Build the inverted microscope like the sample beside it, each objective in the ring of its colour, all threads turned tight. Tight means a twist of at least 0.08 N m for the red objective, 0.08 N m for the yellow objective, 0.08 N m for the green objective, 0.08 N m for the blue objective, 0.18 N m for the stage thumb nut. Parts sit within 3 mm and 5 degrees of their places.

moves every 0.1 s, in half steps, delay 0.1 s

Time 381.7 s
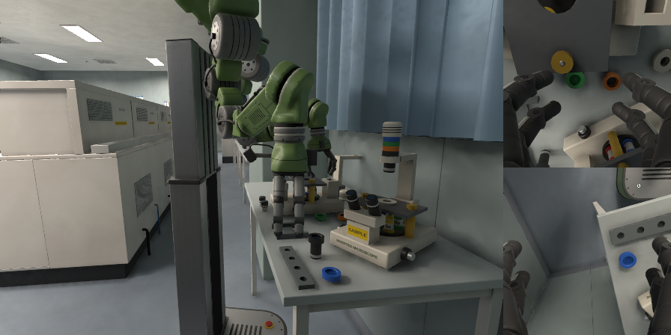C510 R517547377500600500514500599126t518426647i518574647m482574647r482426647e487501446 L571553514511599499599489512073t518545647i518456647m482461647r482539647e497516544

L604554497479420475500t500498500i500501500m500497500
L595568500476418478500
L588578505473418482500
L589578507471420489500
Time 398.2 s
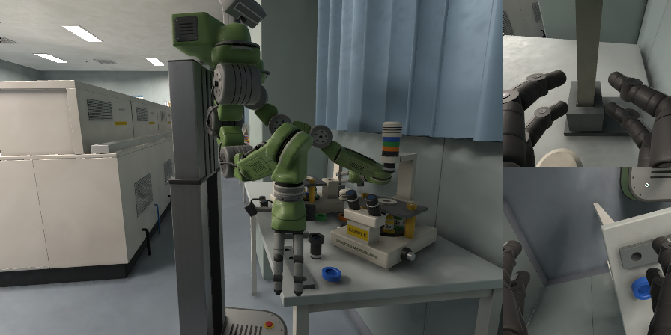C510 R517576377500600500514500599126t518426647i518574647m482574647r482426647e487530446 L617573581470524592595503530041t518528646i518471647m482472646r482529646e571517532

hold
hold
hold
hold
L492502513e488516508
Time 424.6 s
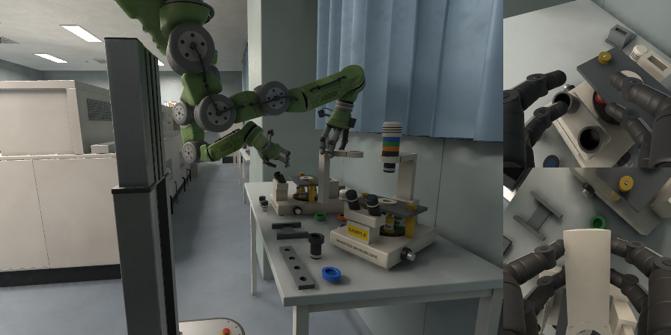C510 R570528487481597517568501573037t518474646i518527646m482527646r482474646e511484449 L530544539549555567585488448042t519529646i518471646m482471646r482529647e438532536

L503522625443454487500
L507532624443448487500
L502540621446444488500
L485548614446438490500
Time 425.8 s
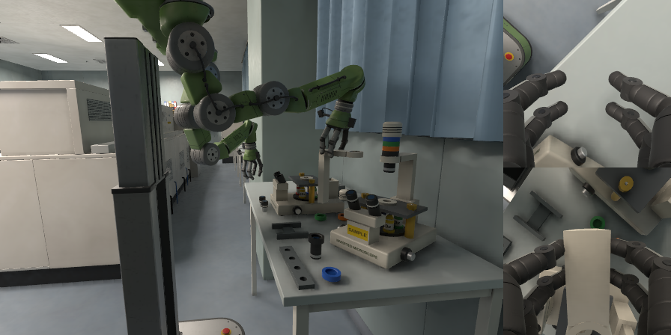C510 R570528487481597517568501573037t518474646i518527646m482527646r482474646e511484449 L497573594506599512557487581042t519529646i518471646m482471646r482529647e449533528

L427530560482468508500
Rt500532486m500454474 L453518549489480506500
R497492505501494497500 L475508532495490504500
R503480522504474492500
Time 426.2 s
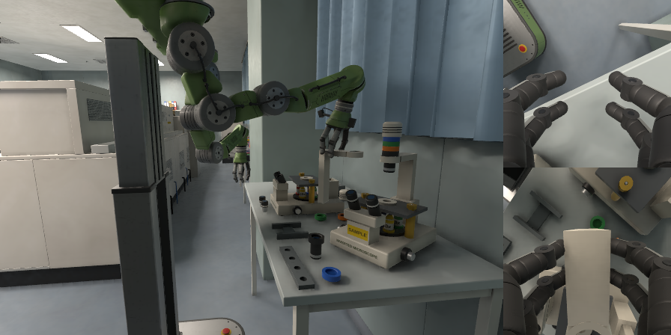C510 R570528487481597517568501573037t518474646i518527646m482527646r482474646e511484449 L485578604501600500540499592042t519529646i518471646m482471646r482529647e452533536

R506464538506450485500 L496498501
R507446548510422478500
R506440551512402473500e506462532 L497498499
R506440549511392471500e506472532
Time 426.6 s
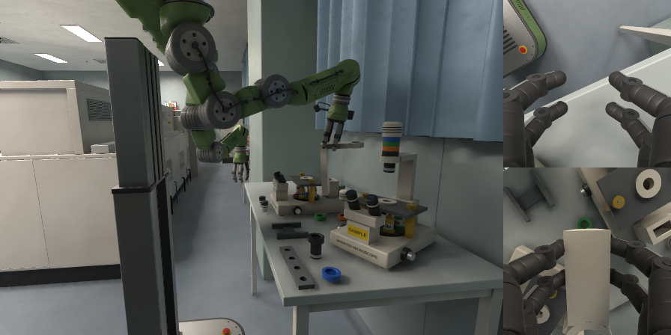C510 R572521496486598515530490595037t518474646i518527646m482527646r482474646e513479454 L484579606500600500539500592042t519529646i518471646m482471646r482529647e453533537

R506450544508390472500e506478530
R506456542506390473500e504478530
R505462540504390473500e501478529
R506468542500390475500e502482531
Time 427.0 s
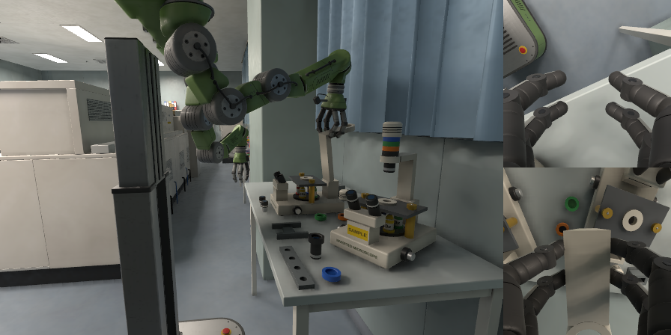C510 R574513505493599512460486591037t518474646i518527646m482527646r482474646e513474460 L483579606500600500539500592042t519529646i518471646m482471646r482529647e453533537

R506472542498390475500e502486533
R506474544496390476500e502486531 L497498499
R506476544494390477500e502486533
R507478546491390478500e501488534
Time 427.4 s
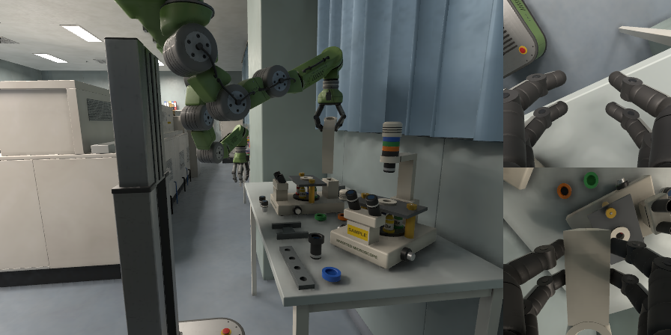C510 R576507515504600509403501523037t518474646i518527646m482527646r482474646e514470467 L483579606500600500539500592042t519529646i518471646m482471646r482529647e453533537

R505478547489390478500e501486534
R506480549487388479500e501486535
R506486551485388480500e501486535
R507496554481390481500e502488539
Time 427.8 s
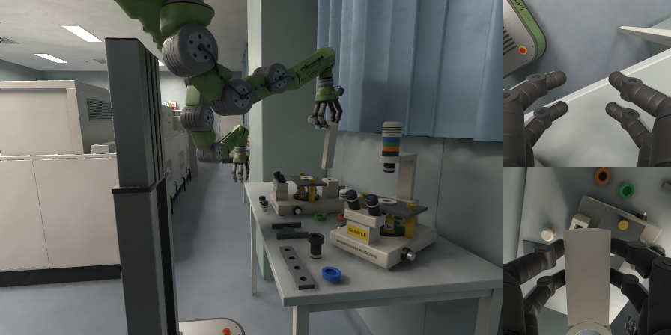C510 R578504526512599505418513445037t518474646i518527646m482527646r482474646e514467475 L483579606500600500539500592042t519529646i518471646m482471646r482529647e453533537

R508508556479392482500e500492540
R507528554478396484500e500504538
R507540546479406486500
R503544528484428489500
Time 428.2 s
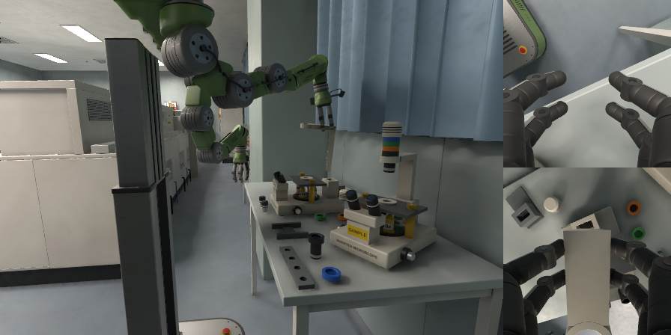C510 R581507537520598503473508404037t518474646i518527646m482527646r482474646e514465483 L483579606500600500539500592042t519529646i518471646m482471646r482529647e453533537

R500536513491454492500
R496520501497480497500
hold
hold
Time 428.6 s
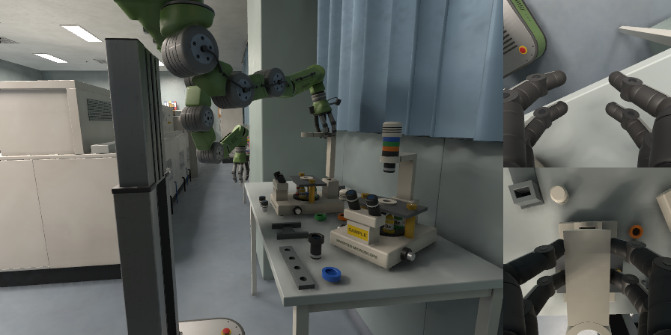C510 R582515542524597502510500401037t518474646i518527646m482527646r482474646e513468485 L483579606500600500539500592042t519529646i518471646m482471646r482529647e453533537

hold
hold
hold
R497494492 L497498497
hold
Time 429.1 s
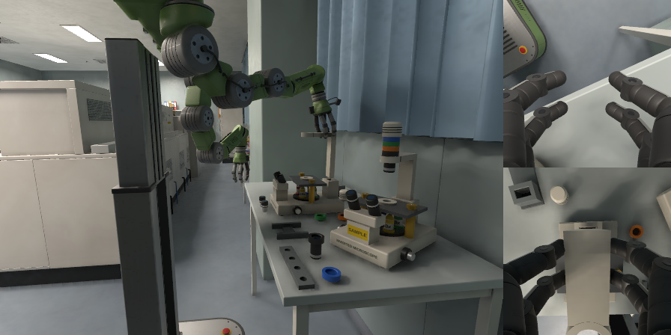C510 R582515542524597502510500401037t518474646i518527646m482527646r482474646e513468485 L483579606500600500539500592042t519529646i518471646m482471646r482529647e453533537

hold
hold
hold
R495496497499498498500
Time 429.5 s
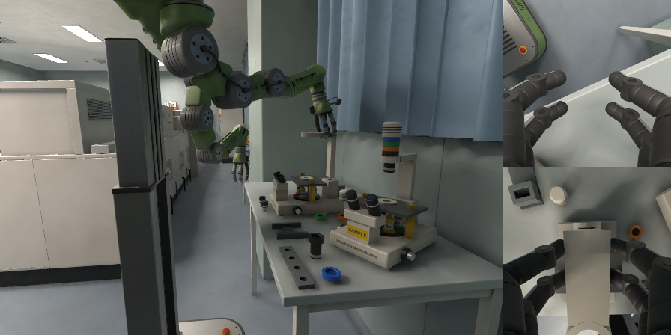C510 R582515541524597502510500400037t518474646i518527646m482527646r482474646e513468485 L483579606500600500539500592042t519529646i518471646m482471646r482529647e452533537

R495500497
R494504496501498497500
R494508496
R496508495
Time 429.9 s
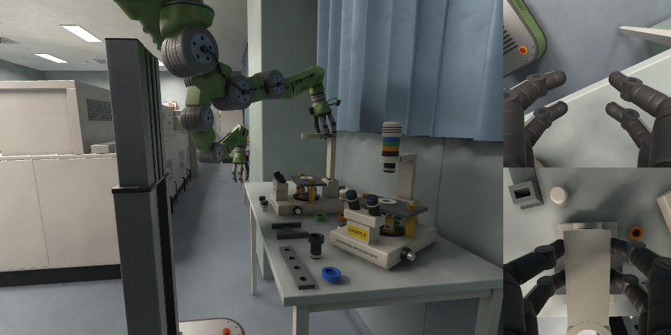C510 R582516541525597503511500401037t518474646i518527646m482527646r482474646e512470485 L483579606500600500539500592042t519529646i518471646m482471646r482529647e452533537

R497506497
R497506497
R497506497
R497502497
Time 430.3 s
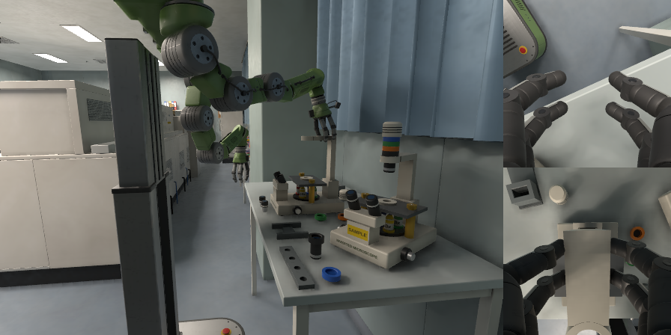C510 R582519541526597503511500401037t518474646i518527646m482527646r482474646e512472485 L483579606500600500539500592042t519529646i518471646m482471646r482529647e452533537

hold
hold
R495514497
R495534497
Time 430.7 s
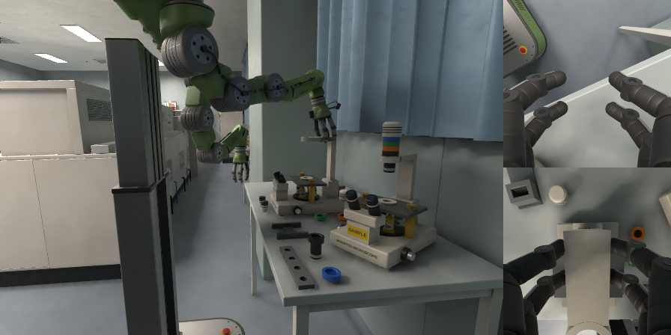C510 R582520541526597503511500401037t518474646i518527646m482527646r482474646e512472484 L483579606500600500539500592042t519529646i518471646m482471646r482529647e452533537

R494546496
R497538497
R497522497
hold
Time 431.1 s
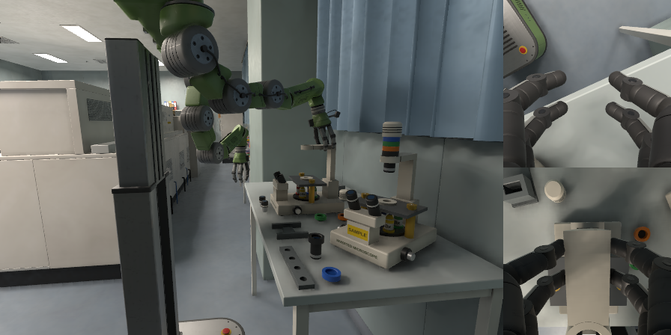C510 R582529541526597503511500401037t518474646i518527646m482527646r482474646e512478484 L483579606500600500539500592042t519529646i518471646m482471646r482529647e452533537

hold
R496498495t500524490i500463484m500463482r500536484
Rt500509498i500486497m500486497r500513497
Rt500499500i500500501m500500501r500500501
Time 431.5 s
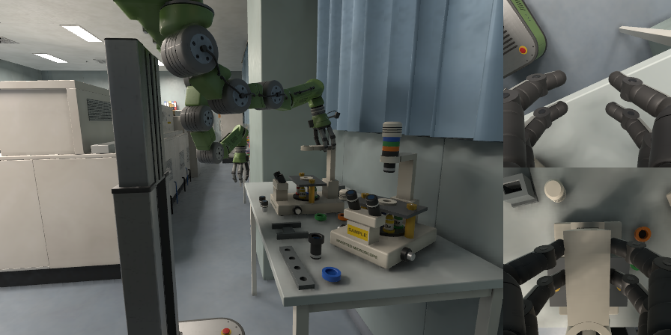C510 R581529541526597503511500401037t518474646i518527646m482527646r482474646e511478484 L483579606500600500539500592042t519529646i518471646m482471646r482529647e452533537

R497494497t500499500i500501500m500501500r500499500
R497478497t500499500i500501500m500501500r500499500
R496458493t500499499i500502499m500501499r500499499
R488448470501504502500t500495500i500505499m500506499r500495499
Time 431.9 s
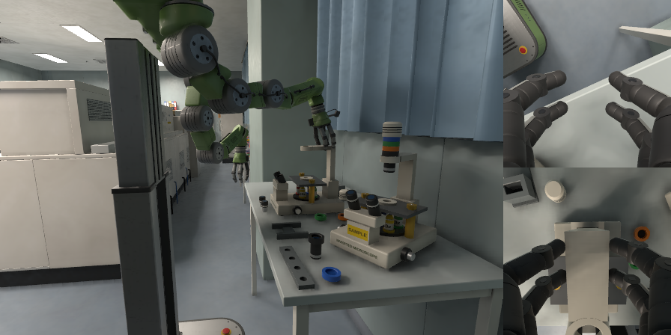C510 R581526541526597503511500401042t518471646i518530647m482529647r482471647e512477484 L483579606500600500539500592042t519529646i518471646m482471646r482529647e452533537

R476454440501506504500t500493500i500507499m500508499r500492499
R465472406502510506500t500494501i500506500m500506500r500493500
R456496380501516508500
R452512368501520510500r500499500
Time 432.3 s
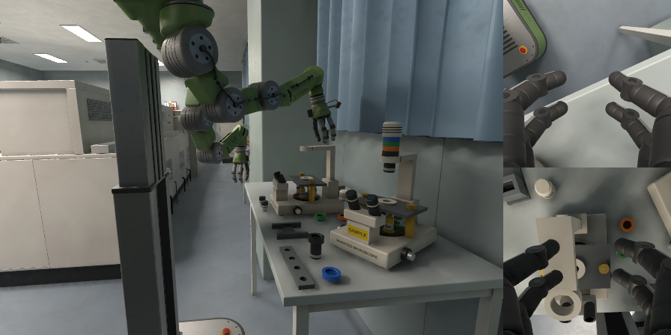C510 R576519527524597503506502400055t518465646i518536646m482536646r482464646e508479477 L483579606500600500539500592042t519529646i518471646m482471646r482529647e453533537

R454516368502520512500t500499500
R455518370501522515500 L499498498
R455520370500526513500
R457526371500528513500
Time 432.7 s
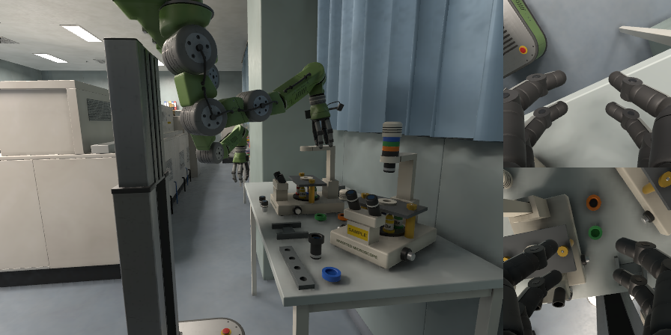C510 R568522503518598503493504400057t518464647i518537646m482536647r482464646e499489459 L483578606500600500539500592042t519529646i518471646m482471646r482529647e453533537

R459532370500528513500e460534435 Le500498500
R462542371500528513500e464542440 Le500496500
R465552375500528513500e464548447 Le500496500
R468564378499528511500e461548452 Le500496500
